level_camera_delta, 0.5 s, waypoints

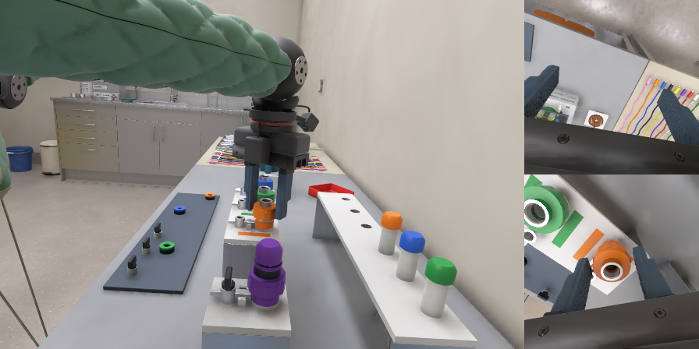R 19 182 479, 0 100 0, 82 0 -58, 47. L -303 -32 1168, 0 100 0, -13 0 99, 110. Base. Camera 335, 2 26 96, 100 -7 0

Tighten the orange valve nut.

R500500501500370500500 L500500500 B500500500
